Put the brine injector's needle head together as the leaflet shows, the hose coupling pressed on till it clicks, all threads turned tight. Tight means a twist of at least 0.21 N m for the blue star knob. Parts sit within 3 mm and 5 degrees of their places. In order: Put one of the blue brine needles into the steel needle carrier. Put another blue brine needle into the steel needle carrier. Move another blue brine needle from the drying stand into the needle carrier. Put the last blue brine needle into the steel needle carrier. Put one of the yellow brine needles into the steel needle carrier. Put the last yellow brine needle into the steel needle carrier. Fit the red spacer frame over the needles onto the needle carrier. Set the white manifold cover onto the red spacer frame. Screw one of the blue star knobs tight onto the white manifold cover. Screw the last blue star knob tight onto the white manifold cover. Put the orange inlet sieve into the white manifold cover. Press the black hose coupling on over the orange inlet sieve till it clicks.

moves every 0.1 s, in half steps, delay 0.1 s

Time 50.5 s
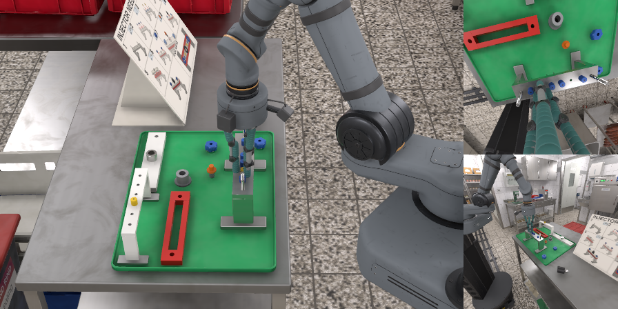C540 R502744532500600500454500589018e529623511

hold
hold
R498470500
R489444496502500502504
R458446487509500516500
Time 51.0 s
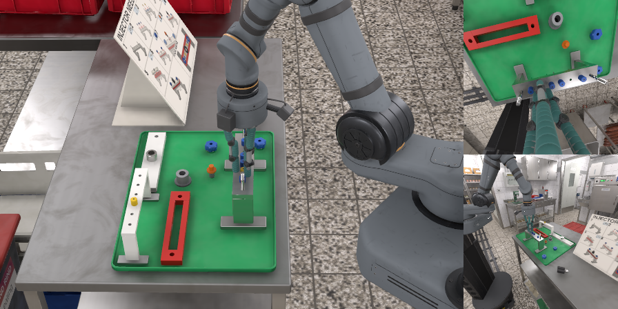C540 R501740532500600500454500589018e532620508

R425466477517500529500
R406484470517500531500
R402498469510500526500
R403506471503498517500
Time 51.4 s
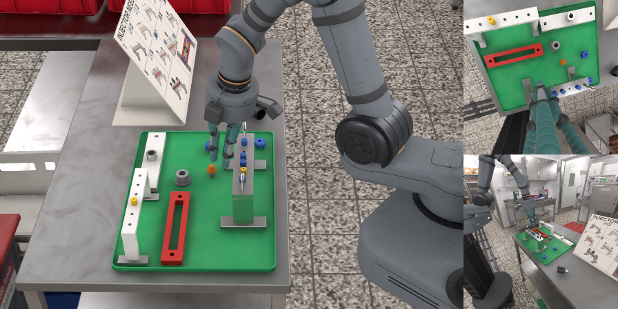C540 R486734527481598511456482588019e532618498

R405510472499498508500
R406510468497500504500
R406512468496500499500
R414512469492500488500
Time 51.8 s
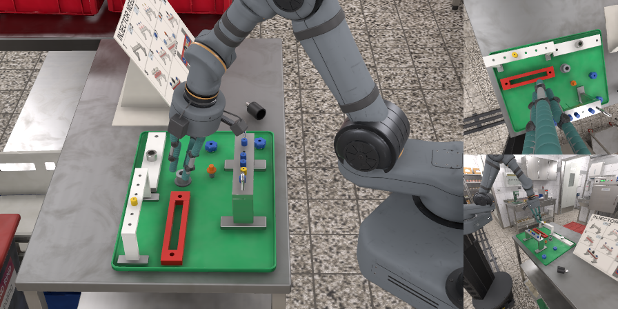C540 R465736520477597510457481588022e519624496

R422514472488500478500
R431514476488500474500
R437512479490500476500
R450508481493500483500
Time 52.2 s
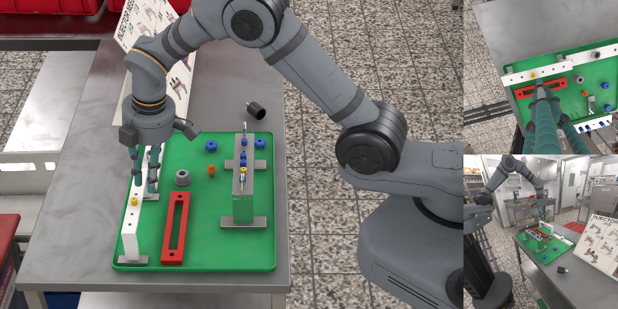C540 R449739515494600502454495589022e501640497

R473502489497500491500
hold
hold
hold
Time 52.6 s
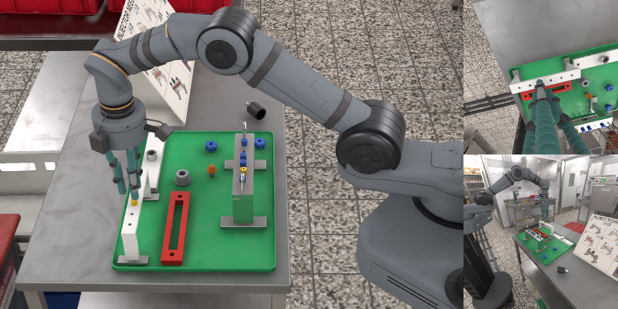C540 R445740513501600500454500589022e497645497

hold
hold
hold
R500500500
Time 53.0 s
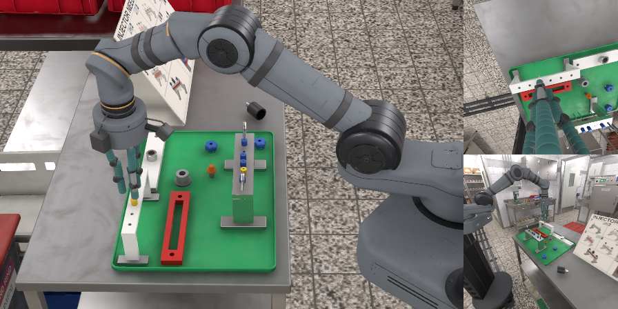C540 R444740513500600500454500589022e497645497

hold
hold
R498514500
R500528500
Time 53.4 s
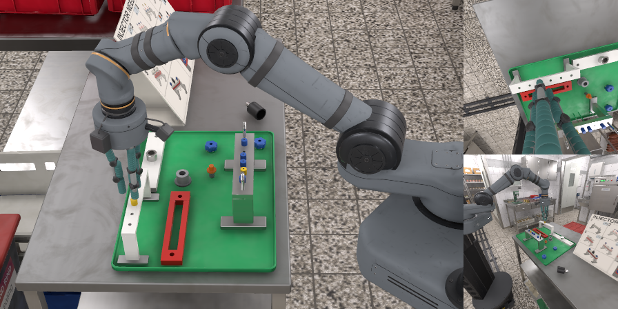C540 R444741513500600500454500589022e497646498

R500536500
R500534500
R500520500
hold
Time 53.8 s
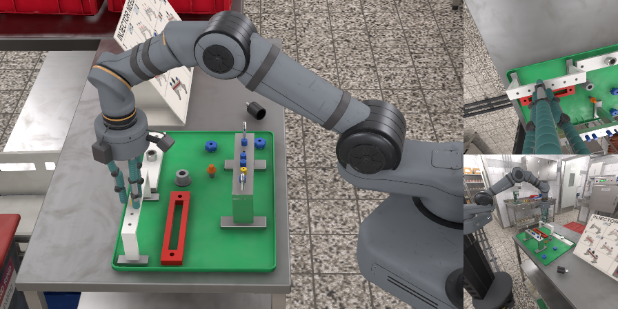C540 R444748513500600500454500589022e496648498

hold
R500500500500500500488
hold
hold
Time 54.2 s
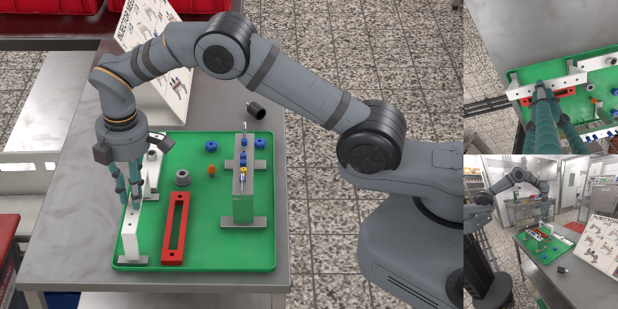C540 R444748513500600500454500589015e496648498

hold
R500498500500500500495
hold
hold
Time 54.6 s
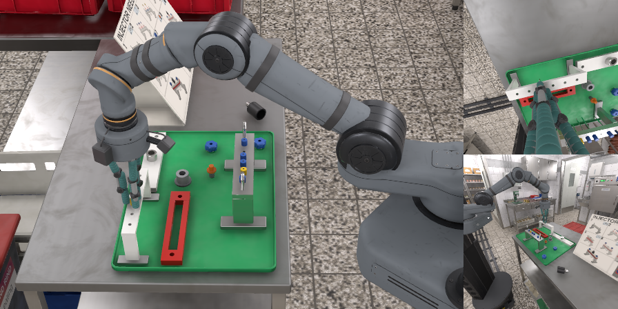C540 R444747513500600500454500589013e496648498

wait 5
R502500500
hold
hold
hold
R500466500
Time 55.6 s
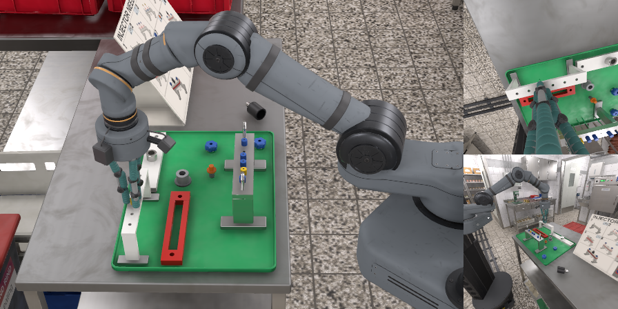C540 R445747513500600500454500589013e496648498

R500426500
R504400501
R511400504
R540428525
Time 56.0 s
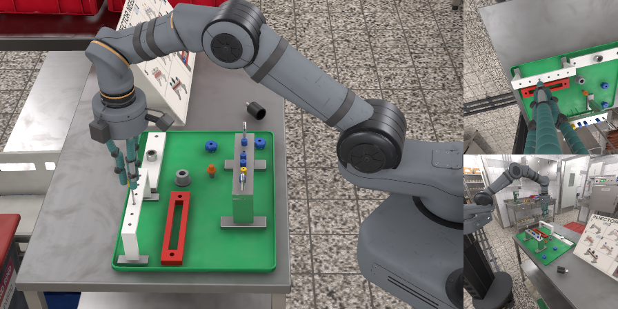C540 R445729513500600501454499589013e501641497

R573464549
R593486563
R597496563
R593500561
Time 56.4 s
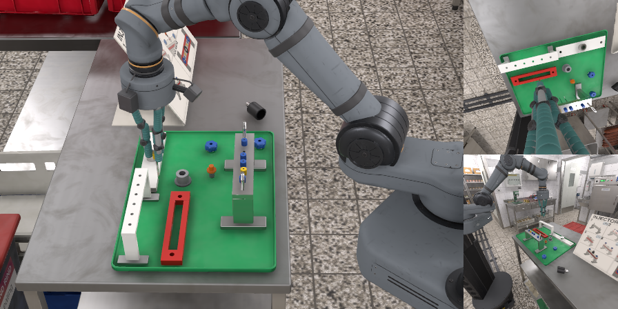C540 R463724525499600500454499589013e514629503

R592502558e555470522
R593502561
R593502559
R595502563
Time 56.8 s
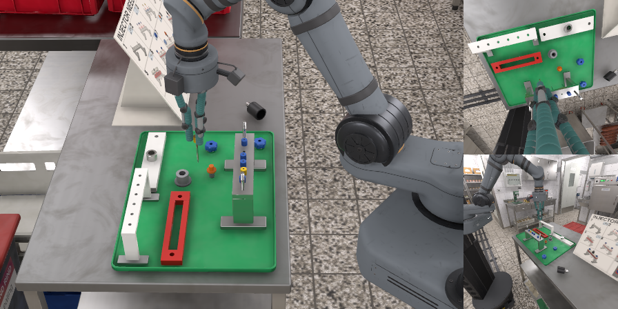C540 R483724538499600500454500589013e527623508

R593504563
R584502555
R570502544
R542500525
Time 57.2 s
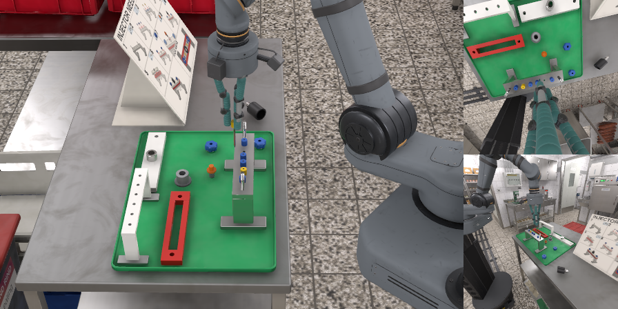C540 R501725550499600500454500589013e537620514

R515500509
hold
hold
hold
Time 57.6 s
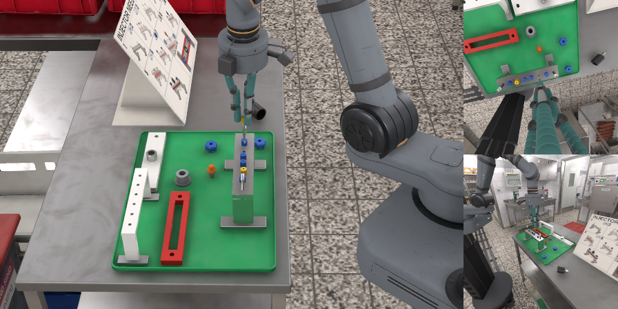C540 R502725551500600500454500589013e538620515

R498518502
R496534501
R496536499
R498530500
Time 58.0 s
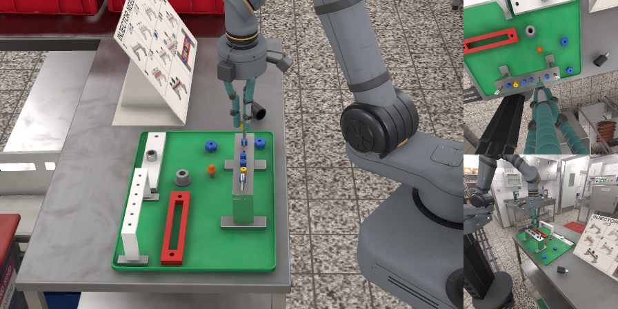C540 R502730551500600500454500589013e536622517

R502536500
R502546500
R500558500
R500560500
